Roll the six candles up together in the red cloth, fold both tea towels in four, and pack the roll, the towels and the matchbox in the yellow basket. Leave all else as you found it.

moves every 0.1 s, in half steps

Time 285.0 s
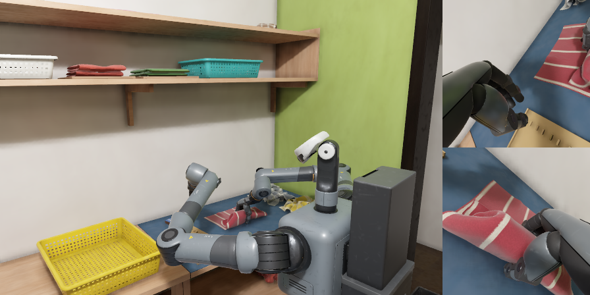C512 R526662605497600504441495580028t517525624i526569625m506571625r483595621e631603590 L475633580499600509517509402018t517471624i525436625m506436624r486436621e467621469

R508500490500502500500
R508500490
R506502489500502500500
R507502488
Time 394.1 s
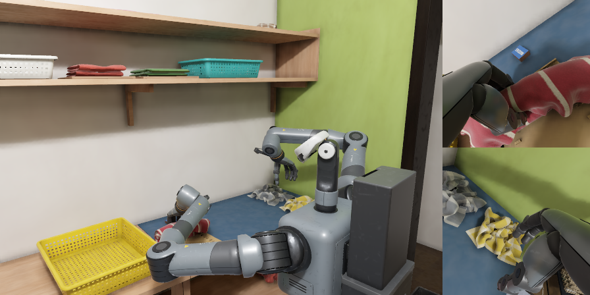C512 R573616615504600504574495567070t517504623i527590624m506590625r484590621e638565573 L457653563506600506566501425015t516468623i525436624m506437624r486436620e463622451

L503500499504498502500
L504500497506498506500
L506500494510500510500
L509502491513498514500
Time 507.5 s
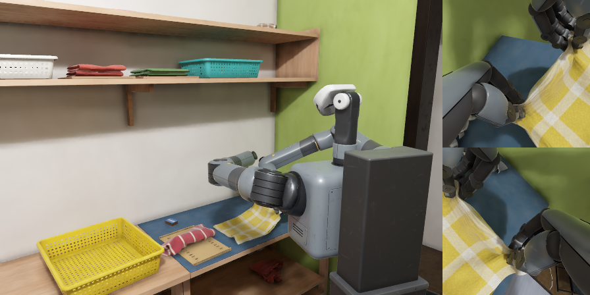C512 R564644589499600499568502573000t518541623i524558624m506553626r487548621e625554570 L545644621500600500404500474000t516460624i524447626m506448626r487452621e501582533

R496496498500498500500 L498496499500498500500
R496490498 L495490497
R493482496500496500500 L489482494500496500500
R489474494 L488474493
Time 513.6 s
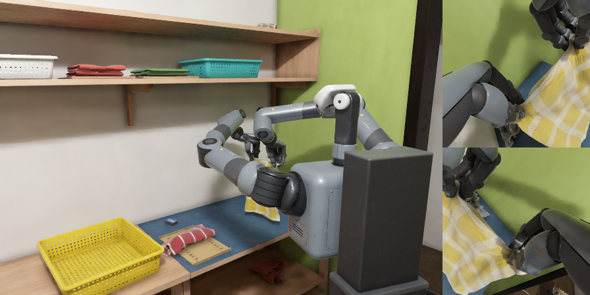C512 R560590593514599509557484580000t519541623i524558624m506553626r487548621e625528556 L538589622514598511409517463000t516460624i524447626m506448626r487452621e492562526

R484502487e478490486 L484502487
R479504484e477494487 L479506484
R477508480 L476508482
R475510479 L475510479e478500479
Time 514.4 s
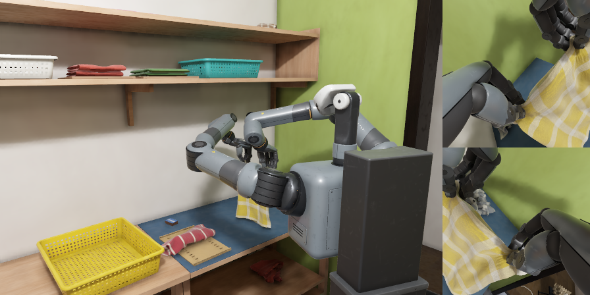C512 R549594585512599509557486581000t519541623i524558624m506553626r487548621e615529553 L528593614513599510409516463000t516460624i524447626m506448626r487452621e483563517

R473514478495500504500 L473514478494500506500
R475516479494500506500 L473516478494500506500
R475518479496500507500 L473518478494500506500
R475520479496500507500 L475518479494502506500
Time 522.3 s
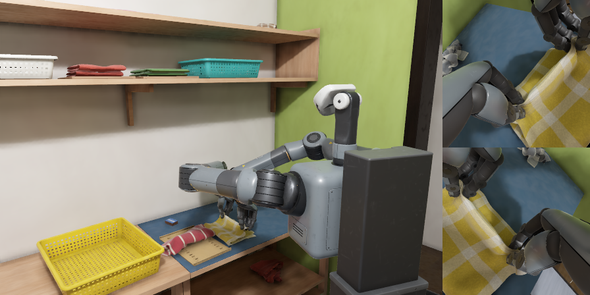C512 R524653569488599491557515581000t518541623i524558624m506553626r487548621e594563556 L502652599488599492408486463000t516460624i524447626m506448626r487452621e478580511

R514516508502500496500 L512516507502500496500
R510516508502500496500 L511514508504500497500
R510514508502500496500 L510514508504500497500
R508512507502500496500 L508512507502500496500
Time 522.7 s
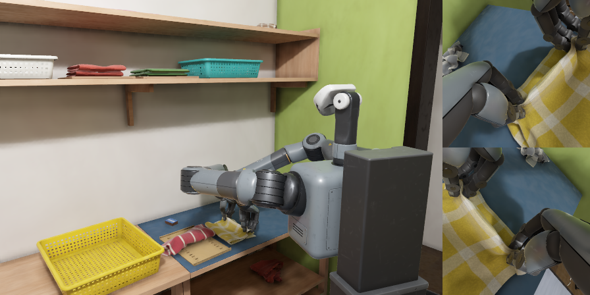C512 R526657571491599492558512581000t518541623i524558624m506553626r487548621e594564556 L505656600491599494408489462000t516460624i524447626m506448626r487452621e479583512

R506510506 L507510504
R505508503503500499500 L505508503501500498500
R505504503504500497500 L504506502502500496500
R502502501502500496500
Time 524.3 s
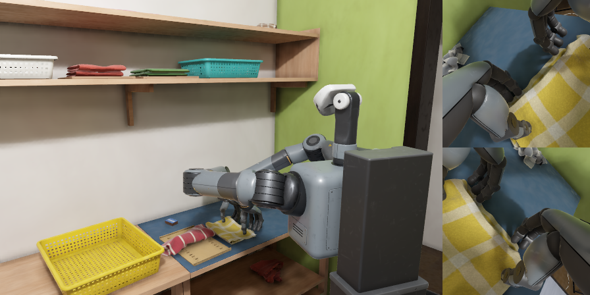C512 R530659574493600494558508581045t517516623i526577625m506578625r485578621e595565557 L509659603494600495408493462045t517484624i526422625m506422625r485423621e480585514

R504500505 L506500501
R504500505 L506500501
R504500505 L505500503
R504500505 L505500503
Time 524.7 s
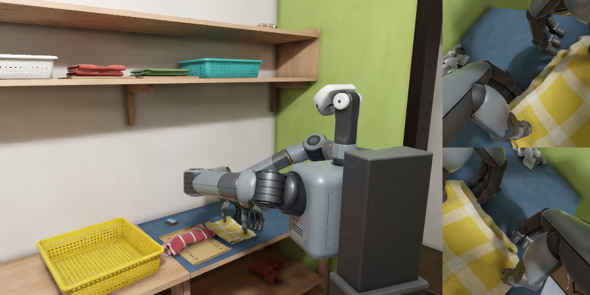C512 R531659575493600495558508581045t517516623i526577625m506578625r485578621e595565557 L510659603494600495408493462045t517484624i526422625m506422625r485423621e481585515

R504500505 L505500503
R504500505 L508500502
R504500505 L506500501
L504500500
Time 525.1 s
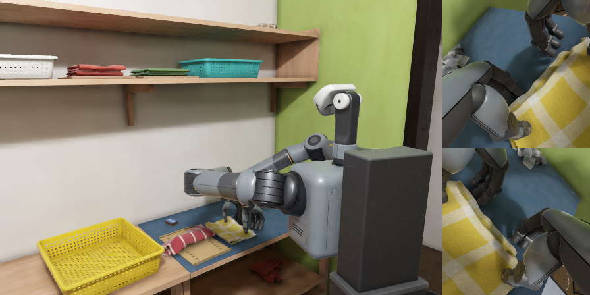C512 R531660576493600495558508581045t517516623i526577625m506578625r485578621e596565558 L512659604494600495408493462045t517484624i526422625m506422625r485423621e481586515

L502500501
hold
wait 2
R502492501 L502492501
R504484502 L504484502
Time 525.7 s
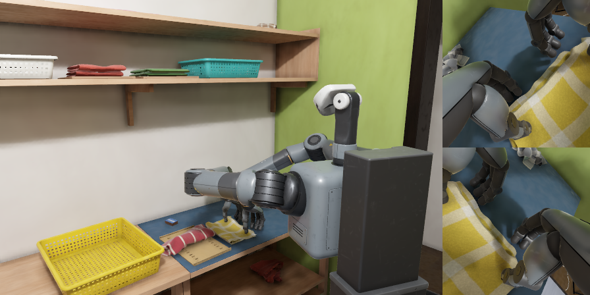C512 R531659577493600495558508581045t517516623i526577625m506578625r485578621e596565558 L512658604494600495408493462045t517484624i526422625m506422625r485423621e481585515

R505476503 L505476503
R507470504 L507468504
R508464507 L508464507e501478503
R508464507 L508466507
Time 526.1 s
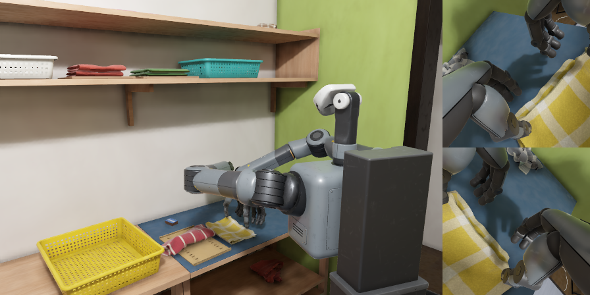C512 R533653578493600495558508581045t517516623i526577625m506578625r485578621e599560559 L513652605494600495408493462045t517484624i526422625m506422625r485423621e481582516

R507472504 L504472505
R504482502 L504482502
L502490501
hold
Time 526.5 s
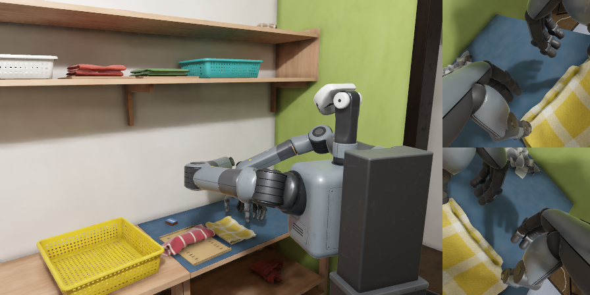C512 R534648578493600495558508581045t517516623i526577625m506578625r485578621e600557560 L514648605494600495408492462045t517484624i526422625m506422625r485423621e481580516

R502500501
hold
B501500500
B509500495
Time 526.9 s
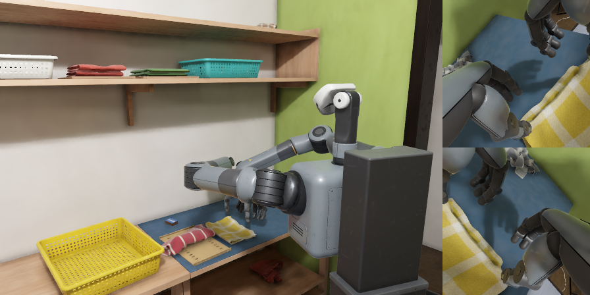C512 R534648578493600495558508581045t517516623i526577625m506578625r485578621e600557560 L514647605494600495408493462045t517484624i526422625m506422625r485423621e481580516

B523500487
L499504506500500500500 B536499477
L500508512 B544499469
B545498470
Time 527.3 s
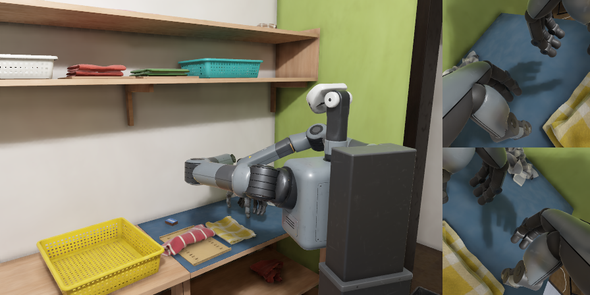C512 R536648595493600495562508578045t517516623i526577625m506578625r485578621e601557573 L517648623494600496406493467045t517484624i526422625m506422625r485423621e480580535

B538499476
B524499485
hold
L499492486
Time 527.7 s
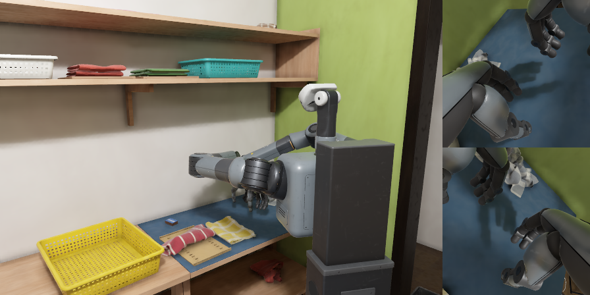C512 R539649611493600494566509575045t517516623i526577625m506578625r485578621e604557583 L523649640493600495404492472045t517484624i526422625m506422625r485423621e481580552

R501492485
hold
hold
hold
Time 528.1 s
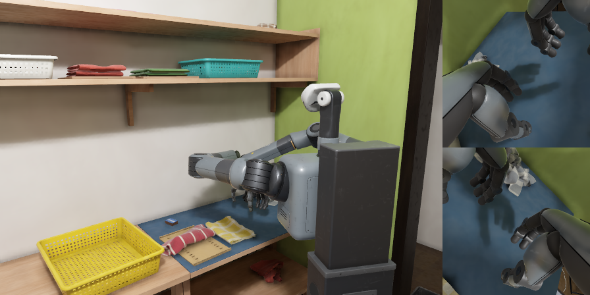C512 R539648607493600496566508575045t517516623i526577625m506578625r485578621e604557583 L523647636493600496404493472045t517484624i526422625m506422625r485423621e481580551

hold
hold
hold
hold
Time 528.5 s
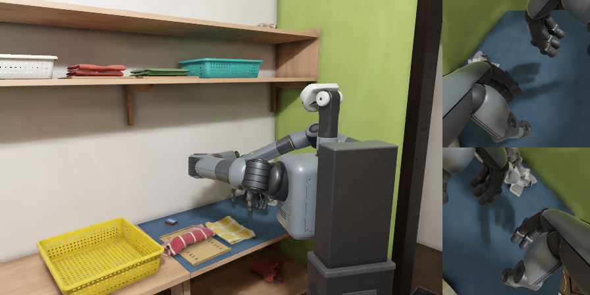C512 R539648608493600495566508575045t517516623i526577625m506578625r485578621e604557583 L522647637493600496404493472045t517484624i526422625m506422625r485423621e481580551

R504502505501494498500r500498500 L501502503500492500500t500494500i500505500m500504500r500504500
R511500504501488498500t500505500i500498500m500498500 L501500503501482498500t500493500i499506500m500510500r501509500
R519494503501486498500t500502500m500497500 L504496497502480496500t500493500i499506500m500505500r500505500
R528492504503486499500t500505500i500497500m500498500r500499500 L506492497503480499500t500495500i499507500m500506500r500505500
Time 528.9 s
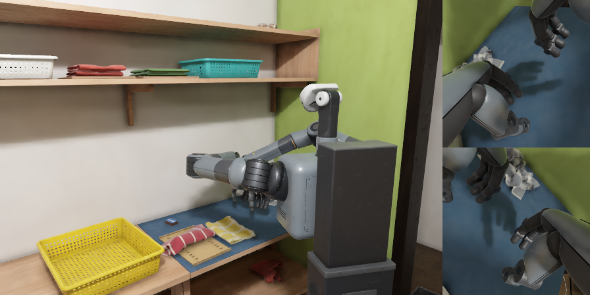C512 R541648609494600495560507580041t517519623i526576625m506576625r485576621e606555584 L523647637495600496408494462033t517478624i526428625m506429625r485429621e478580549

R539494508504486497500t501510498i500494499m500497499 L507492499503480499500t500498500i500503500m500501500r500503500
R546494512502486496500t500499500i500499500m500499500 L510492503501480498500t500496499i500504499m500503499
R552492513501488498500i500501500 L511490504502480496500t500498500m500502500
R558490516501488498500m500501500 L512488502504480497500t500496499i500504499m500502500r500501500
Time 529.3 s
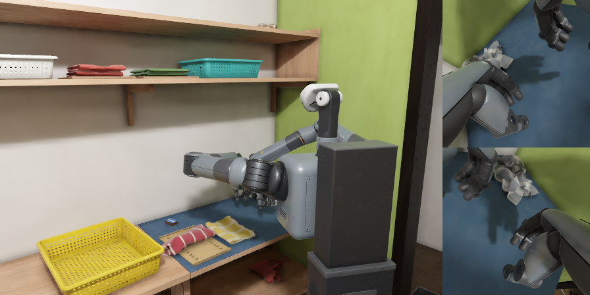C512 R549647611496600497553505585035t517522623i526573624m506574624r485576621e615550586 L524646638496600497414495450026t517474623i525433625m506432624r486432621e476578547

R562490516502486496500 L515488501503482499500t501491498i500506499m500502499
R564490517502486496500 L519488503503482499500t500500501i500499500m500501500
R567490519501488498500e531488501 L519488506501480498500t500503501i500497501m500499500e499482497
R571490521501488498500e561474497 L519490506501478498500m500499501e500480500
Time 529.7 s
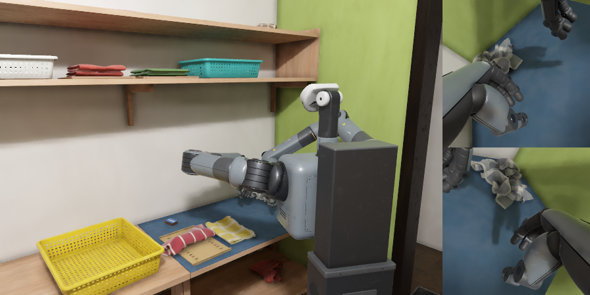C512 R563645614498600498544503590040t517518623i526574624m506575624r485576621e627544586 L528643638498600498422497438019t517471623i525435624m506434624r486433621e475575546

R570490522503486499500 L521490507504478497500
R569490524503486499500 L527492506504480497500
R566492525502486496500 L528492506503480499500
R563492526502488496500 L529496509501478498500
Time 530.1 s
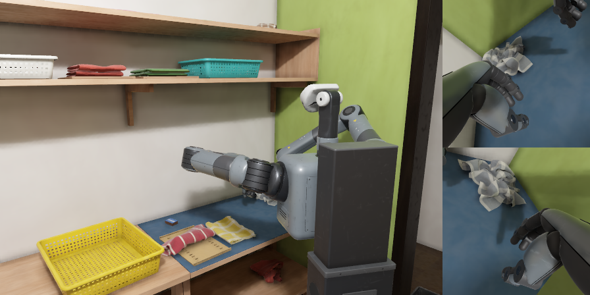C512 R580642620499600500533501594040t517518623i526574624m506575624r485576621e641539585 L534641640500600500435499424024t517474624i525433625m506433625r486433621e476572546

R559494526501488498500 L530498512501478498500
R555494528501488498500 L533500511503478499500
R553496529503488499500 L536500513503478499500
R546496528503488499500 L536502513503476499500
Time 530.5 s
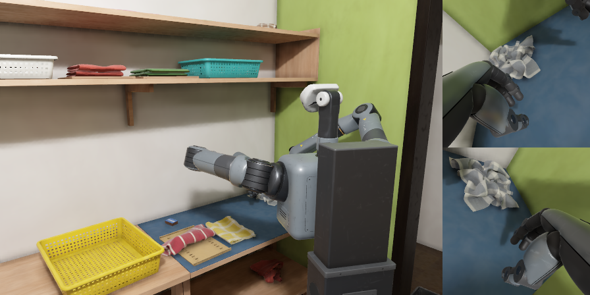C512 R593641626500600501524499597040t517518623i526574624m506575624r485576621e654538582 L541641643500600501448501414024t517474624i525433625m506433625r486433621e479573549

R542498528501488498500 L535504515503476499500e517508519
R539498528500488500500 L536508513503476499500e520508522
R537500527502488501500 L537508516502476501500
R533500527503490499500 L537510516500474500500
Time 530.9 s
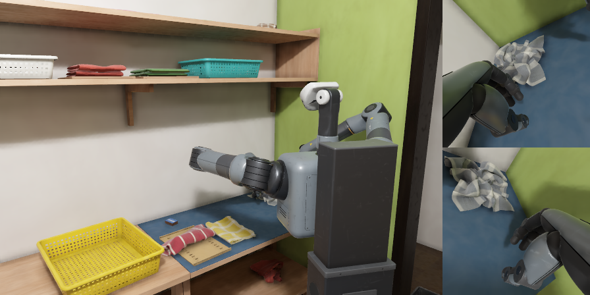C512 R601641632500600502515498599040t517518623i526574624m506575624r485576621e662537580 L549642646500600502465502406024t517474624i525433625m506433625r486433621e483575554

R528502527501490498500 L536510513501474498500
R524500527500488500500 L533508514503476499500
R521500525502488501500e528516490 L533508514503476499500
R520502522502490501500e533524491 L533508514502474501500e536514522
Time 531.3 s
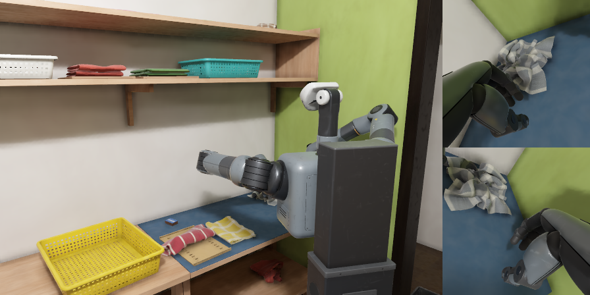C512 R607641638500600503506497600040t517518623i526574624m506575624r485576621e668539578 L556644649501600503484503401024t517474624i525433625m506433625r486433621e490580559

R516502520502490501500e526520494 L533508511502474501500e535510524
R514500519503488499500 L530508512502476501500
R511502517503488499500 L525510509502476501500
R508502514502488501500 L520508509503476499500
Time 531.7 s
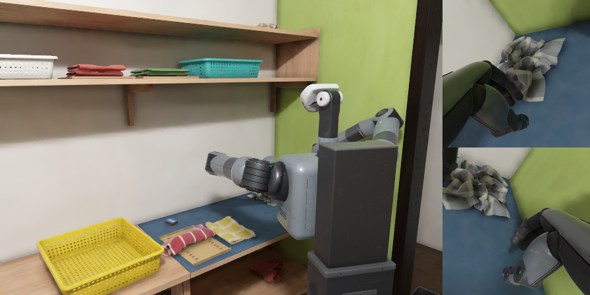C512 R610642643500600504497496600040t517518623i526574624m506575624r485576621e672542577 L563646652499600504503504400024t517474624i525433625m506433625r486433621e498582564

R507500513502488501500 L517506507503476499500
R506500510500490500500 L515506506502474501500
R503500506500490500500 L511504504502474501500
R501502503502488501500 L508502502502478501500
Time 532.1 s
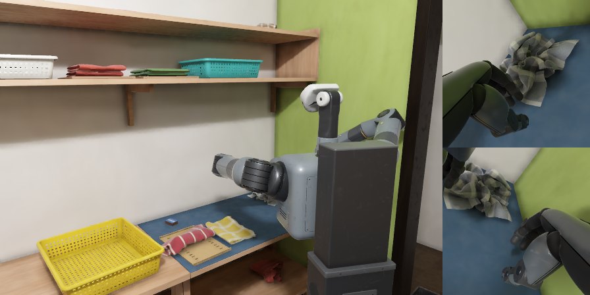C512 R611642645499600504490496599040t517518623i526574624m506575624r485576621e674543576 L566647653499600505520505402024t517474624i525433625m506433625r486433621e504585567

L502500501502486501500
hold
hold
hold
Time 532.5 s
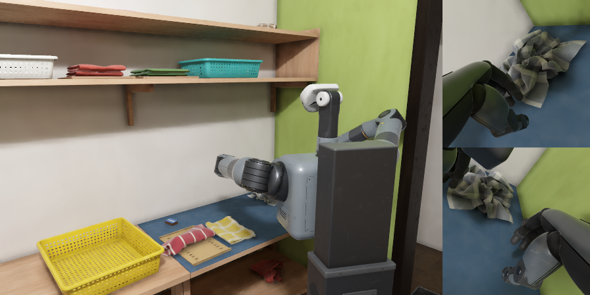C512 R611642645499600505485495599040t517518623i526574624m506575624r485576621e674543576 L567648653498600505528506404024t517474624i525433625m506433625r486433621e506585567

L501502503498496499500t500505500i500495500m500495500r500495500
L504506505498492499500t500508500i501492500m500492500r499492500
L508508507498492499500
L511512508498492499500e522500505
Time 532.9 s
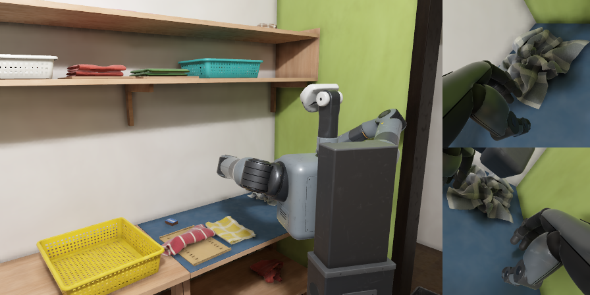C512 R611642645499600505486495599040t517518623i526574624m506575624r485576621e674543576 L568649655499600504533504406039t517481624i526425625m506425625r485425621e509586568

L512514511498492499500
L514518512498492499500
R500500500 L514520512498492499500
L513520514498492499500
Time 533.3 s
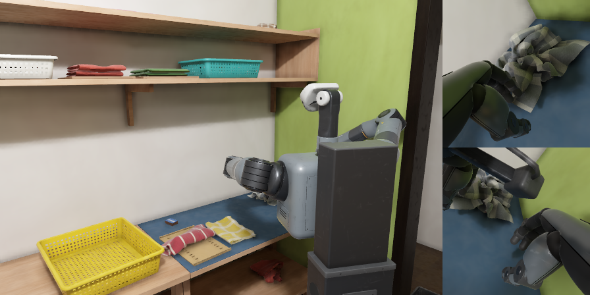C512 R611642645499600505486495599040t517518623i526574624m506575624r485576621e674543576 L571653657499600502539502408040t517481624i526425625m506425625r485425621e515588569

L513518514500492500500
L511518513500494500500
L509516512500494500500
L506514510500494500500
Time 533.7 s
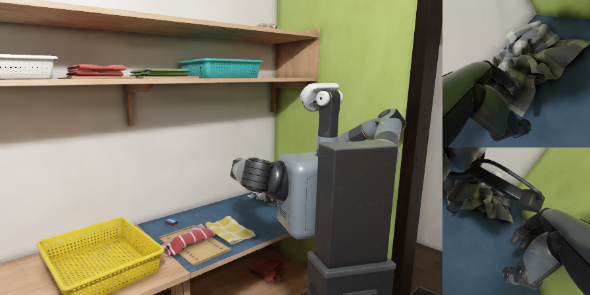C512 R611642645499600505486495599040t517518623i526574624m506575624r485576621e674543576 L573657660499600501544501410040t517481624i526425625m506425625r485425621e523591570

L503512511
L500512512500498500500
L499510511502498501500
L497506510502498501500
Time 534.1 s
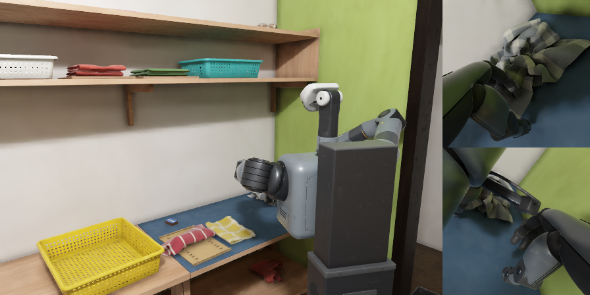C512 R611642645499600505486495599040t517518623i526574624m506575624r485576621e674543576 L573660663499600501546502411040t517481624i526425625m506425625r485425621e527592570

L494504511
L493504512
L493504512
L494502511
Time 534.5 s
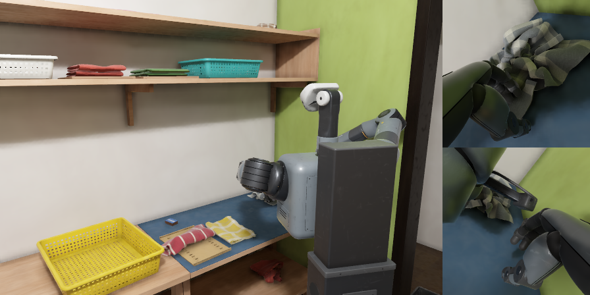C512 R611642645499600505486495599040t517518623i526574624m506575624r485576621e674543576 L572661665499600501546502411040t517481624i526425625m506425625r485425621e529593570

L495500509
L497500505
L499500502
hold
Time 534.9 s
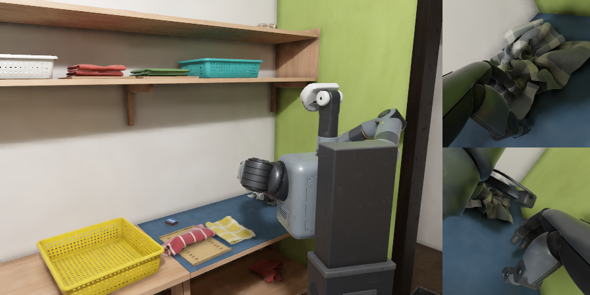C512 R611642645499600505486495599040t517518623i526574624m506575624r485576621e674543576 L571661666499600502546502411040t517481624i526425625m506425625r485425621e530593570

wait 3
L500502500
hold
L500504500
L500504500
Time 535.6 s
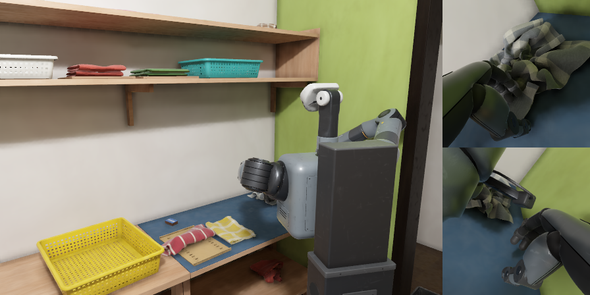C512 R611642645499600505486495599040t517518623i526574624m506575624r485576621e674543576 L571661666499600502546502411040t517481624i526425625m506425625r485425621e531594570

hold
L500502500
L500504500
L500504500
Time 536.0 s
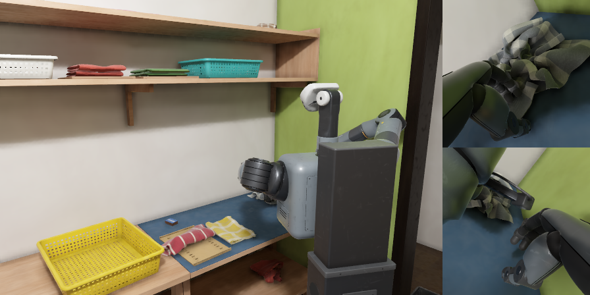C512 R611642645499600505486495599040t517518623i526574624m506575624r485576621e674543576 L571662666499600502546502411040t517481624i526425625m506425625r485425621e531594570

L498504499
hold
L500506500m500500499
hold
hold
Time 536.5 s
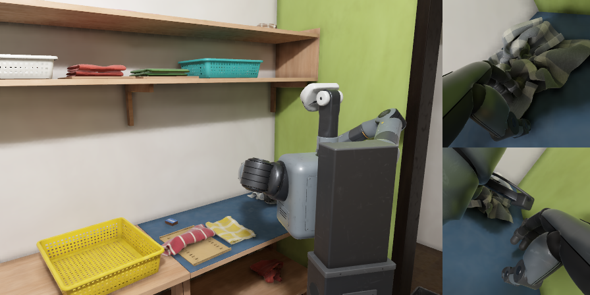C512 R611642645499600505486495599040t517518623i526574624m506575624r485576621e674543576 L571662666499600502546502411039t517481624i526425625m506425624r485425621e531594570

hold
Lt500495500i500505500m500503501r500504500
L496504503i499506500m500504501r500505500
L495504504i499506500m500504501
L493506508t500494500i499506500m500505500r500504500
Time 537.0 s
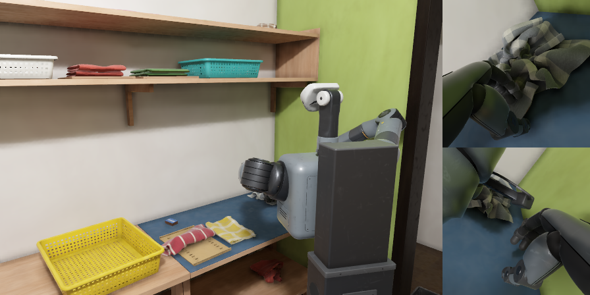C512 R611642645499600505486495599040t517518623i526574624m506575624r485576621e674543576 L571662666499600501546502411034t516480624i526430625m506429625r485429621e531594570

L495506509i499506500m500506500r500504500
L493506508t501493500i499506500m500506500r500504500
L492506510t501491500i499506500m500505500r500504500
L492506510t501491499i499506500m500506500r500504500
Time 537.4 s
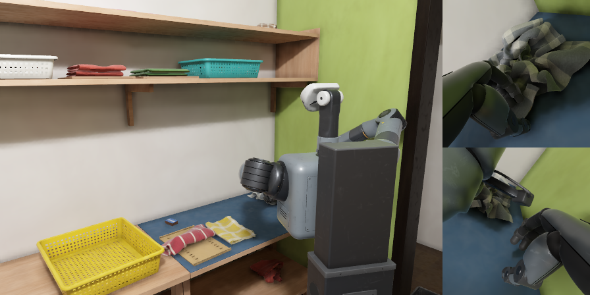C512 R611642645499600505486495599040t517518623i526574624m506575624r485576621e674543576 L571662668499600501546501411027t516480625i525438625m506436625r486434621e533594570

L493506508t501489499i499507500m500506500r500504500
L493506508t501489499i499507500m500506500r500504500
L495504509t501490499i499507499m500506499r500504500
L495506509t501490499i499507499m500506500r500504500
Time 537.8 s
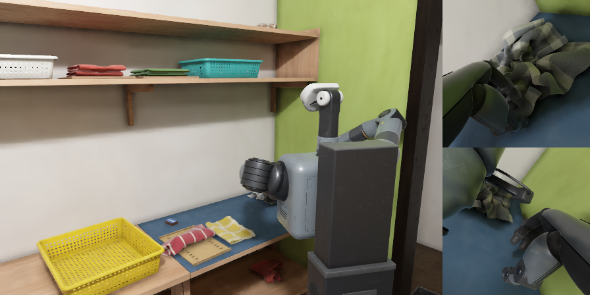C512 R611642645499600505486495599040t517518623i526574624m506575624r485576621e674543576 L570662669499600501546501411012t516473624i524446625m506443625r486439621e534594570

L493506508t501491499i499506499m500505500r500504500
L493504508t501491499m500505500r500504500
L494506506t500491499m500506500r500504500
Lr500505500
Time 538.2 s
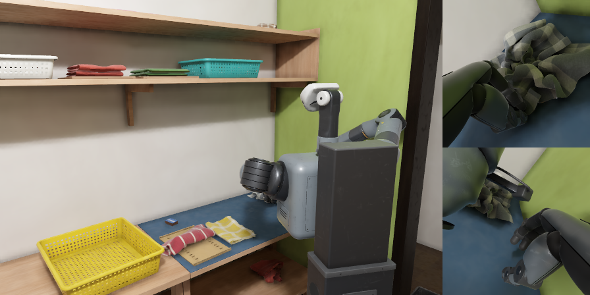C512 R611642645499600505486495599040t517518623i526574624m506575624r485576621e674543576 L569662670499600501546501411001t516468624i524452624m506450625r487444621e535595570

L496506503t500491499r500505500
Lt500491499r500505500
Lt501491499r500505500
L496506503t501489499
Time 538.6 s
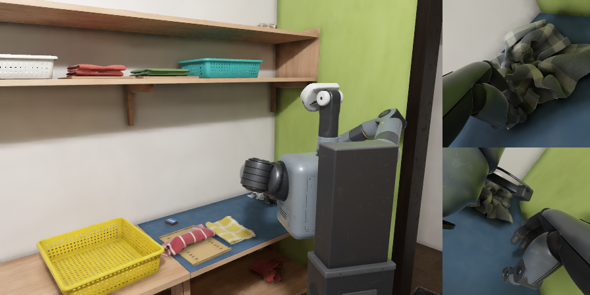C512 R611642645499600505486495599040t517518623i526574624m506575624r485576621e674543576 L569662670499600501546502411000t516466625i524452624m506451626r487450621e536595570

Lt501489499
Lt501490498i500502500
Lt502484495i500505498m500504498
L499502502500500500500t502478492i499508496m500506496
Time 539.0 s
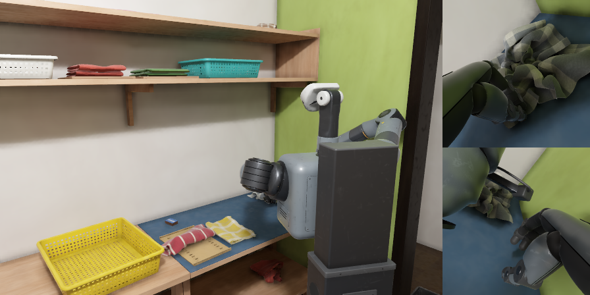C512 R611642645499600505486495599040t517518623i526574624m506575624r485576621e674543576 L569662670499600501546502411000t516463626i524452624m506451626r487452621e536595570

L496500503t503477491i499509496m500507496
L497496501
L501490494
L506486489t503481493
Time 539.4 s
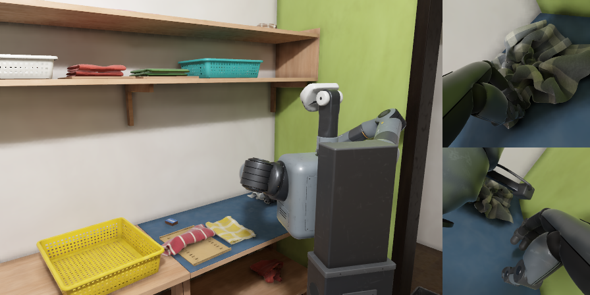C512 R611642645499600505486495599040t517518623i526574624m506575624r485576621e674543576 L569661670499600501546501411000t516459624i524451624m506451625r487452621e534594570

L507486488
L508488486
L508488486
L508488486
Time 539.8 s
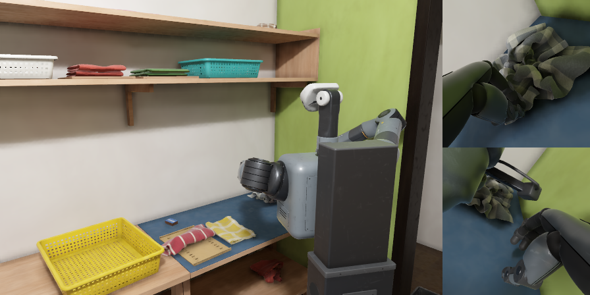C512 R611642645499600505486495599040t517518623i526574624m506575624r485576621e674543576 L571658667499600502546502411000t516459624i524451624m506451625r487452621e530593570

L508490486
L507490488
L506492489
L504494493
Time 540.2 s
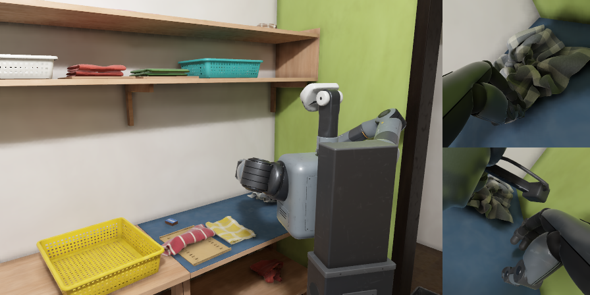C512 R611642645499600505486495599040t517518623i526574624m506575624r485576621e674543576 L572656664499600502546502411000t516459624i524451624m506451625r487452621e528592570

hold
hold
hold
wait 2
L499500497500504500500t503483494i499509496m500505497r500499500
